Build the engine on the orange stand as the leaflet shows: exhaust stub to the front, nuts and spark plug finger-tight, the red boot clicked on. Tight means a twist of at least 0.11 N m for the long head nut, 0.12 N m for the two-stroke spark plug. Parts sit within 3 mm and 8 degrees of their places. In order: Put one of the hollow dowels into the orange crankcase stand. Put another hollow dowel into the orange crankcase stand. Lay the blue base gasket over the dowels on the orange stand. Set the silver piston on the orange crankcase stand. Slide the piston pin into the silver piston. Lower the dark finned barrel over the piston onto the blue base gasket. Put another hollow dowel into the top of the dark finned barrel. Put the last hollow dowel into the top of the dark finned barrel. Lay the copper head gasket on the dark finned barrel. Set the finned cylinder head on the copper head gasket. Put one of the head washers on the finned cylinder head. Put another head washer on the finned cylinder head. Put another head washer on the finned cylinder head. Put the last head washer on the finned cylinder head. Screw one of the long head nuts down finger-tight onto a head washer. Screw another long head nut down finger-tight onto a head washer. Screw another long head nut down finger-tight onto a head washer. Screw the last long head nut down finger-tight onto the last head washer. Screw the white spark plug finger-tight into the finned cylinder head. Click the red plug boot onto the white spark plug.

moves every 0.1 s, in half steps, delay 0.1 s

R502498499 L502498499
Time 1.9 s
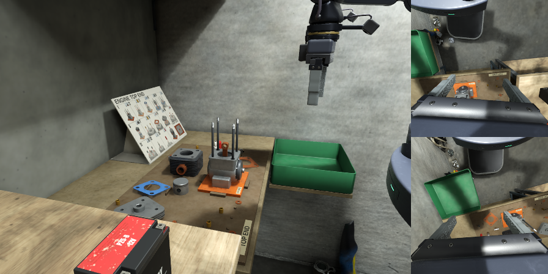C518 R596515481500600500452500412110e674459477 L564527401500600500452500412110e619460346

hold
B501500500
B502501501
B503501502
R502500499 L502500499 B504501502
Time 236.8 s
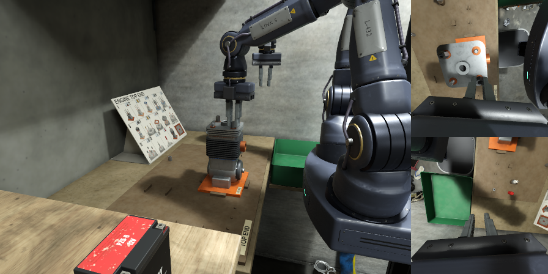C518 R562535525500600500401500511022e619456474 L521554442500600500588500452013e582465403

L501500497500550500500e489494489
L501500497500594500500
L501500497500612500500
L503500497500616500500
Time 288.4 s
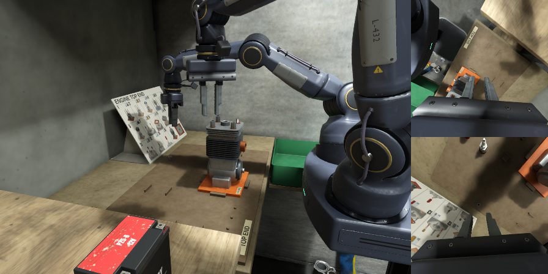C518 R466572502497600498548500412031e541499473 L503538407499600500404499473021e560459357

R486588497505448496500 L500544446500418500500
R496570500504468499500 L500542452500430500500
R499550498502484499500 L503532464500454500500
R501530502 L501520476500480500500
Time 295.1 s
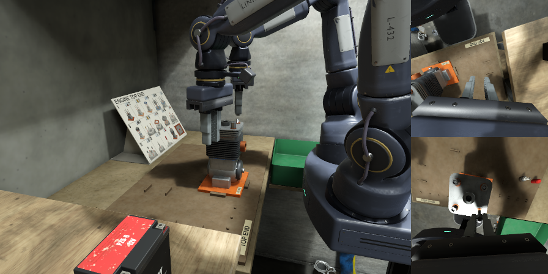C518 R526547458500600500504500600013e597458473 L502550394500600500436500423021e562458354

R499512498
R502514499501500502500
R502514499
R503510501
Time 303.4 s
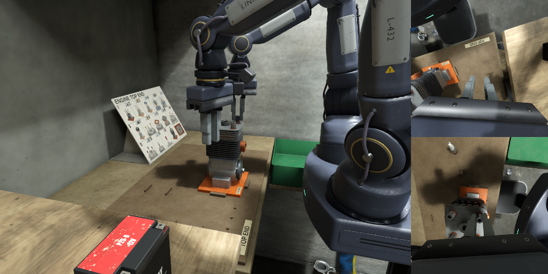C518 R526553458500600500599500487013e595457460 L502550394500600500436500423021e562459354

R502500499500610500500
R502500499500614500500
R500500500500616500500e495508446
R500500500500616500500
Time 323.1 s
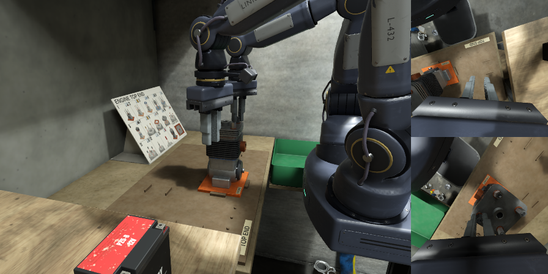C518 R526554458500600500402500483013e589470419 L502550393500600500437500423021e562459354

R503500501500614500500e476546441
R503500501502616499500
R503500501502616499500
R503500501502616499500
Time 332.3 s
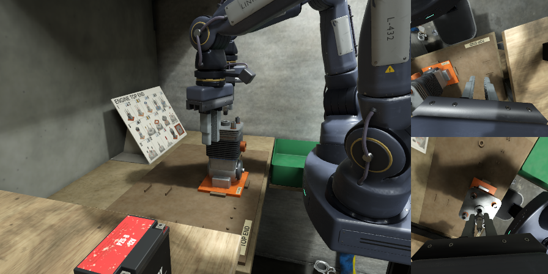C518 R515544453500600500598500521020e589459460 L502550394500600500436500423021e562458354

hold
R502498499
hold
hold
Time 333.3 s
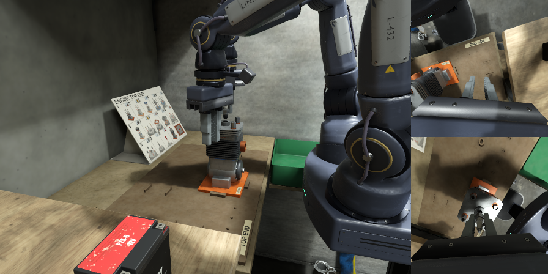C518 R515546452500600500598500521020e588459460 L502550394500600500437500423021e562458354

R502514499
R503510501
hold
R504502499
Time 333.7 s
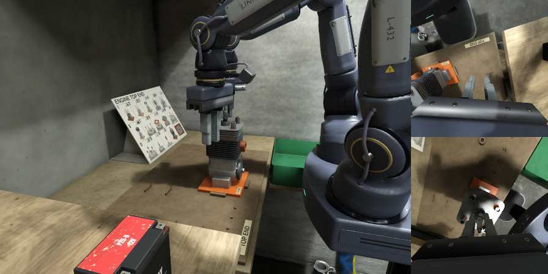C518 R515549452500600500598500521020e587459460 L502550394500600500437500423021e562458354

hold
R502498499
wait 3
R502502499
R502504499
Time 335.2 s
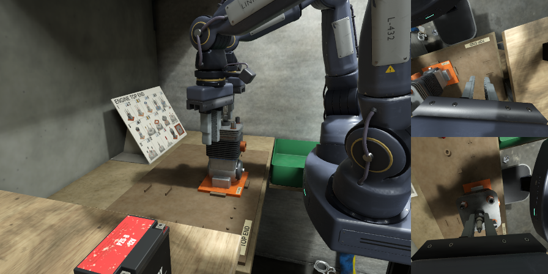C518 R516550452500600500586500449020e587460453 L502550394500600500436500423021e562458354

R500504500500616500500
R500504500500612500500e493514451
R500504500500614500500
R500502500500612500500
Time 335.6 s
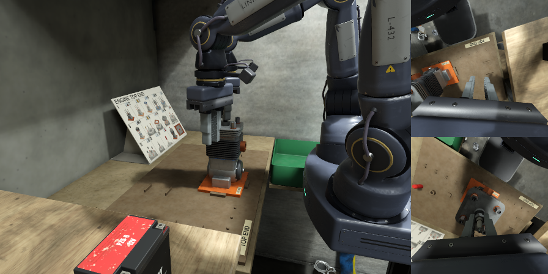C518 R516551452500600500508500400020e587462439 L502550394500600500437500423021e562459354

R501502502500612500500e491520445
R501502502500614500500
R501502502500614500500
R501502502500614500500e486528445
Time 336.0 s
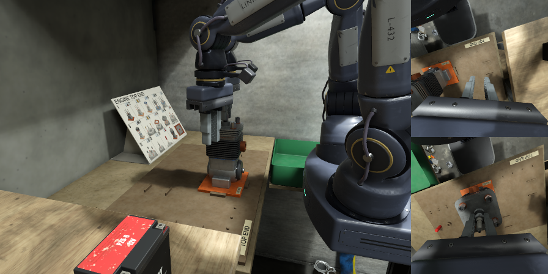C518 R516551452500600500440500420020e586466431 L502550393500600500437500423021e562458354

R501502502500612500500
R501502502500612500500
R501502502500614500500e484540448
R501502502500614500500
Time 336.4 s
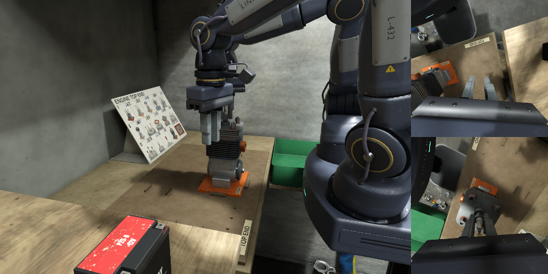C518 R515551452500600499400500491020e584471420 L502550393500600500437500423021e562458354

R503502501500614500500
R503502503500614500500e482544455
R503502501500614500500
R503502501500604500511
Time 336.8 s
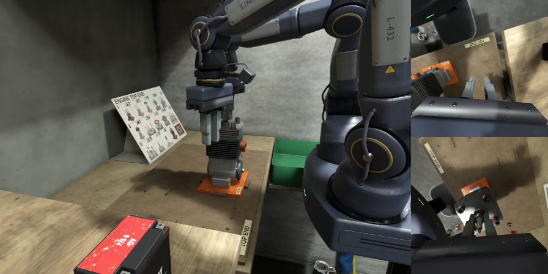C518 R515551452500600499435500576020e580482408 L502550393500600500437500423021e562458354

R503502501500568500500
hold
hold
hold
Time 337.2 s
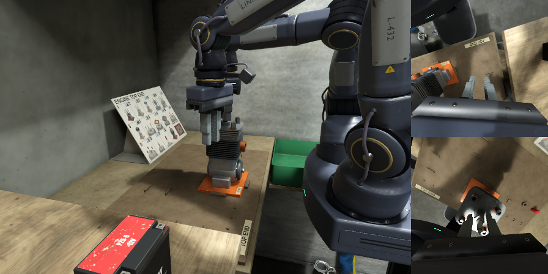C518 R515551452500600500470500595031e578486406 L502550393500600500436500423021e562458354

hold
R503500501500454500500
R503500501500408500500e512468525
R503498501500390500500
R503498501500390500500
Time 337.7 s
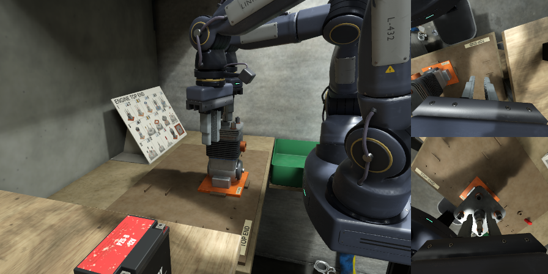C518 R515551452500600500440500580031e580482409 L502550393500600500437500423021e562458354

R503498501500390500500e514462540
R503498501500388500500
R503498501500388500500
R503498501500390500500e512470547
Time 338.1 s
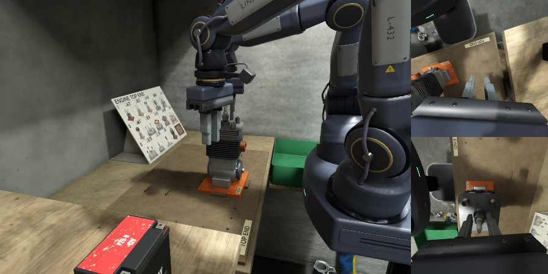C518 R515551452500600500400500509031e583473418 L502550393500600500436500423021e562458354

R503498501500390500500
R503498501500388500500e509474548
R501498502498390501500
R502500499498390501500
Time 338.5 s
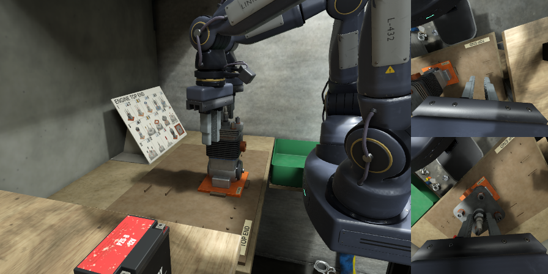C518 R515551452501600500427500432031e585467428 L502550394500600500437500423021e562458354

R503498501501390502500e506482547
R503498501501388502500
R504498499500390500500
R502498499500388500500
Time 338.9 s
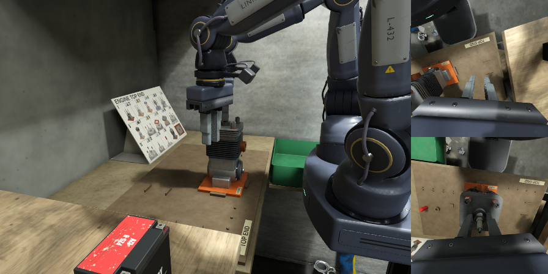C518 R515551452500600500501500400031e587462440 L502550394500600500436500423021e562458354

R503500501500388500500e500492543
R503500501500390500500
R503498501500388500500
R503498501500398500479e499498535
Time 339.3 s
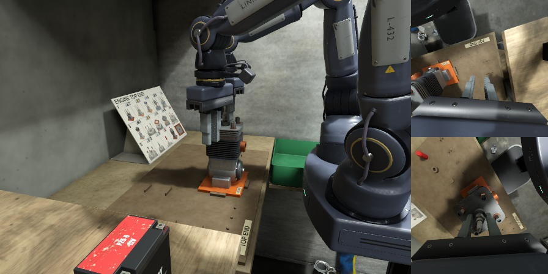C518 R515551452500600500582500442031e587460453 L502550394500600500437500423021e562458354

R502498499500436500500
R502498499500478500500
hold
hold
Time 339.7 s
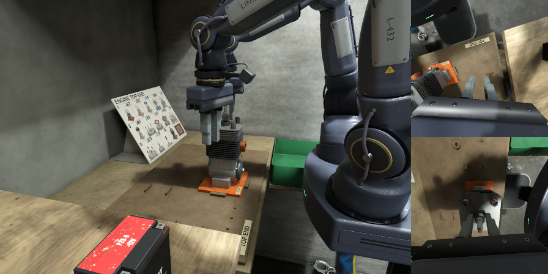C518 R515551452501600500598500478021e587460455 L502550394500600500437500423021e562459354

hold
R503500501501508502500
R503500501501546502500
R503500501500586500500
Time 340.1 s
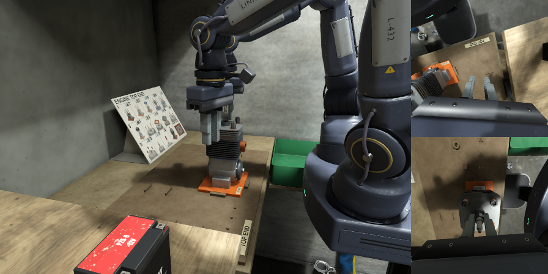C518 R515551452500600500597500476020e587460455 L502550394500600500437500423021e562459354

R503500501500604500500e498504458
R503500501500612500500
R503500501500610500500
R503500501500608500500e497512449
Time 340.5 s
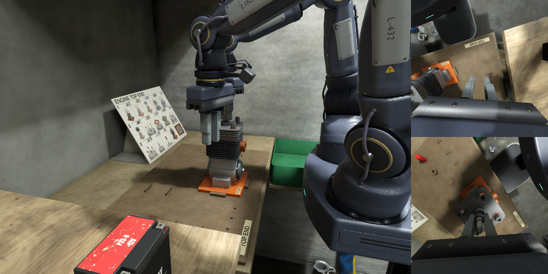C518 R515551452500600500556500417020e587461447 L502550394500600500437500423021e562458354

R503500501500608500500
R503500501500612500500
R503500501500610500500
R503500501500610500500e492522443
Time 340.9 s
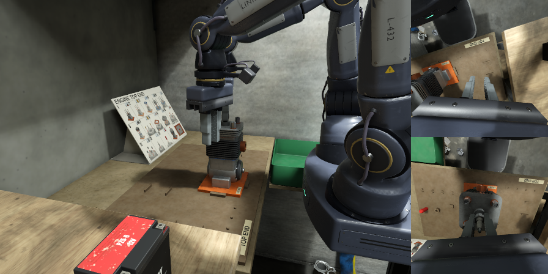C518 R515551452500600500478500402020e587463437 L502550393500600500437500423021e562458354

R503500501500610500500
R503500501500608500500
R503500501502608499500
R503500501500608500500e485536446
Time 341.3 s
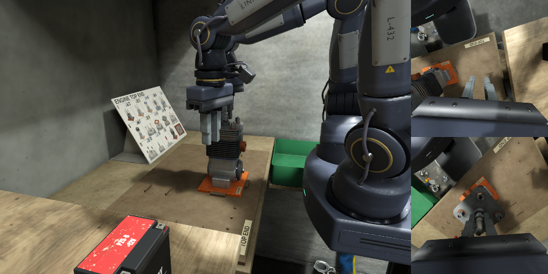C518 R515551452500600500413500450020e585468426 L502550394500600500437500423021e562458354

R502500499500612500500
R502500499500610500500
R502500499500608500500
R502500499500608500500e481544458
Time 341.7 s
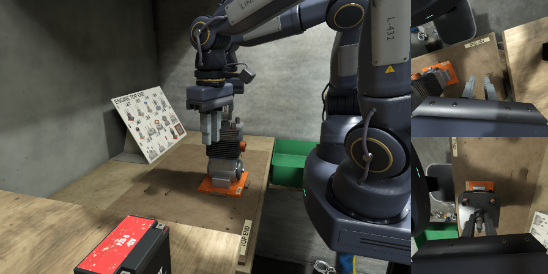C518 R515551452500600500405500530020e582476415 L502550394500600500436500423021e562458354

R502500499500608500500
R502500499500610500500
R502500499500610500500e479542470
R502500499500610500500
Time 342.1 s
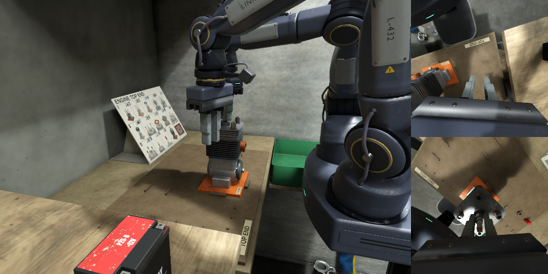C518 R516551452500600500457500590020e579484407 L502550394500600500436500423021e562458354

R500500500500610500500e478544477
R500500500500602500511
R500498500500562500500
R501498502500524500500
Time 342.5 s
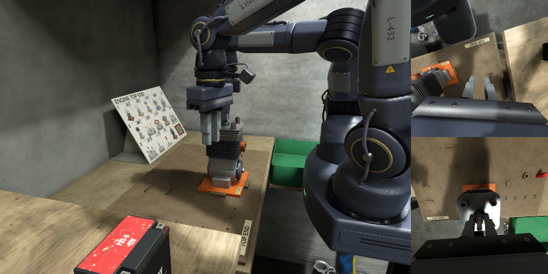C518 R516551452500600500535500594020e575493401 L502550394500600500437500423021e562458354

R503500503500504500500
hold
hold
hold
R503498501500452500500e505486507
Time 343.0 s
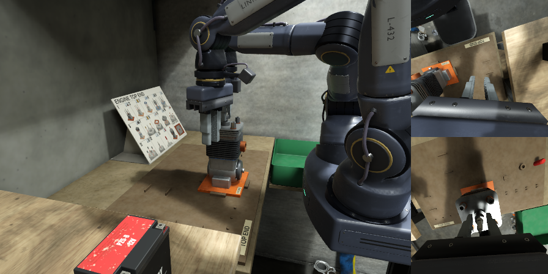C518 R515551452500600500544500590031e574494401 L502550393500600500437500423021e562458354

R503498501500402500500
R503500501500386500500
R503500501500386500500e518460527
R503498501500384500500
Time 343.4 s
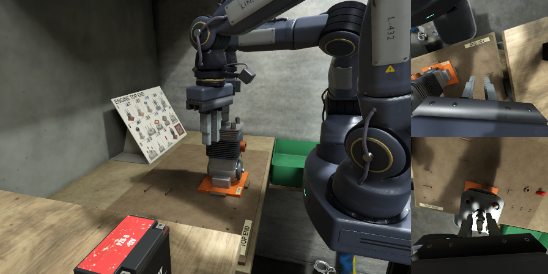C518 R515551452500600500489500599031e577488404 L502550393500600500437500423021e562458354

R503498501500382500500e518458534
R503498501500382500500
R503498501500386500500
R503498501498386501500e515462542
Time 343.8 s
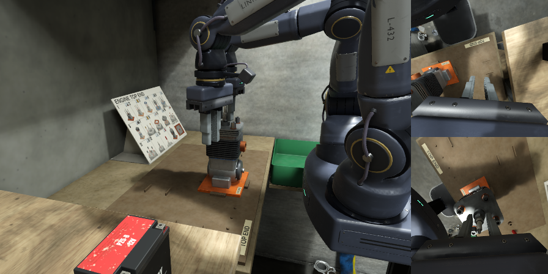C518 R515551452500600500416500555031e581479412 L502550393500600500436500423021e562458354

R503498501498386501500
R503498501500386500500
R503498501500384500500
R503498501500386500500e509472550
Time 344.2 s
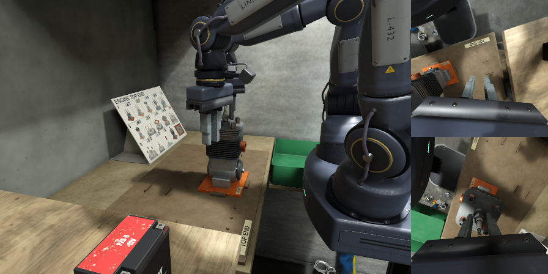C518 R515551452500600500404500471031e584470422 L502550393500600500437500423021e562458354

R503500501500384500500
R502500499500382500500
R503498501500386500500e506480552
R503498501500384500500
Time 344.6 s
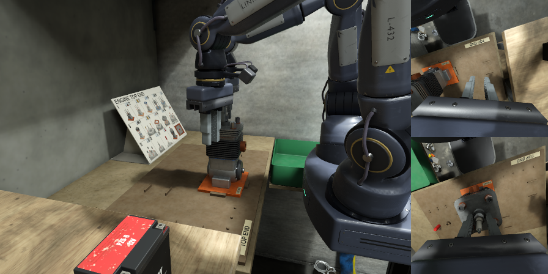C518 R515551452501600500460500408031e586464434 L502550394500600500437500423021e562458354

R503498501500386500500e504486548
R503498501498384501500
R502498499498384501500
R503500501500384500500e500494543
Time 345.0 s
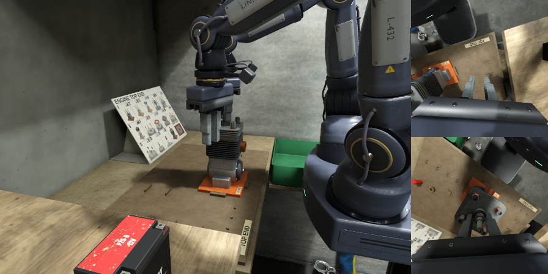C518 R515551452500600500545500411031e587461445 L502550394500600500437500423021e562458354

R503500501501386502500
R502498499500384500500
R502498499500392500479e496498534
R503498501500434500500
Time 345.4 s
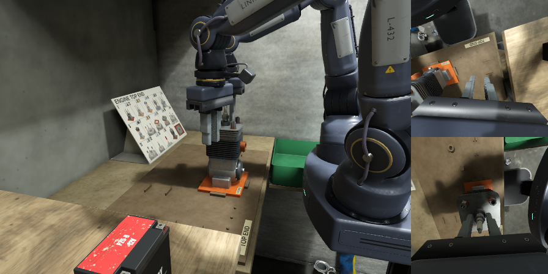C518 R515551452500600500597500477031e587460455 L502550394500600500437500423021e562458354

hold
hold
hold
hold
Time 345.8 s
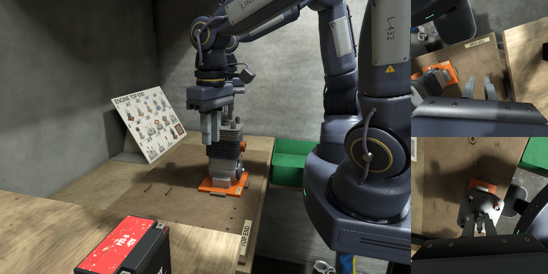C518 R515551452500600500600500506020e586460458 L502550394500600500437500423021e562458354

R502500499500508500500
R502500499500548500500
R502500499501592502500
R502500499501614502500e502504456
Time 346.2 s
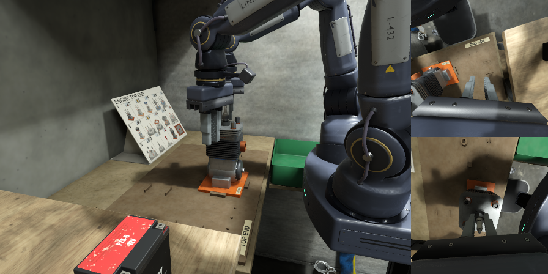C518 R515551452500600500598500482020e586460456 L502550394500600500436500423021e562458354

R502500499500618500500
R502500499500616500500
R500500500501616502500e499508449
R500500500500618500500
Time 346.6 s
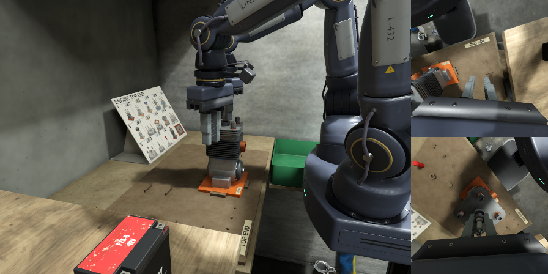C518 R516551452500600500548500412020e587461448 L502550394500600500437500423021e562458354

R500500500500616500500e495516444
R500500500500618500500
R501500502500618500500
R501500502500616500500e491524441
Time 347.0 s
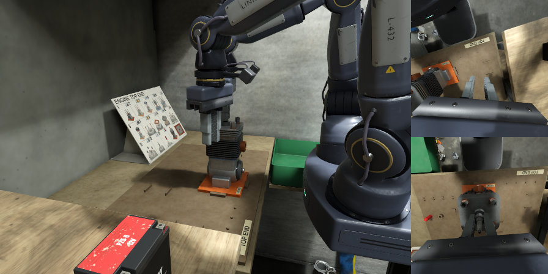C518 R516551452500600500462500407020e586464436 L502550394500600500437500423021e562458354

R501500502500616500500
R501500502502618499500
R501500502500620500500
R501500502500618500500e485540446
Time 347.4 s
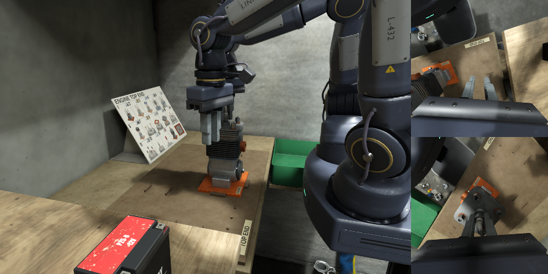C518 R515551452500600500405500470020e585469424 L502550394500600500437500423021e562458354

R501500502500616500500
R503500501500618500500
R503500501500618500500e479544454
R503500501500618500500
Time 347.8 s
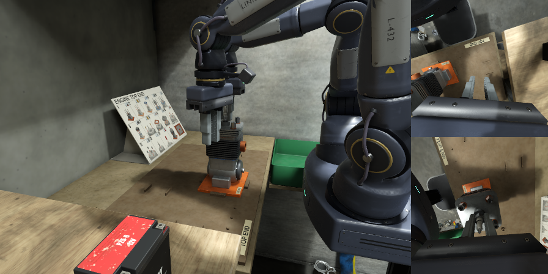C518 R515551452500600500416500555020e582477413 L502550394500600500437500423021e562459354

R503500501500616500500
R503500501500616500500e478548468
R503500501500618500500
R503500501500616500500
